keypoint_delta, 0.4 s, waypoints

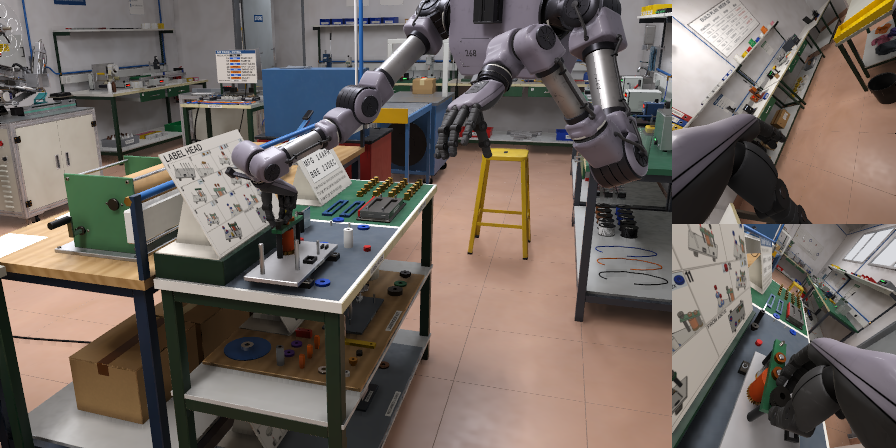R -166 486 1588, 2 100 4, 55 -4 83, 26, tips 15 26 124, 22 66 125, 5 66 125, -12 43 55, -28 40 50. L 241 228 1165, -1 98 -21, 84 12 52, 96, tips 15 12 123, 26 -105 124, 5 -106 125, -16 -106 122, -40 -102 103. Base. Camera 1424, -1 30 95, 100 2 0

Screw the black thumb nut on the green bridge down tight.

R500501501501500489496500508t500497499i500504500m500504500r500500500l500499501 L500500500 B500500500
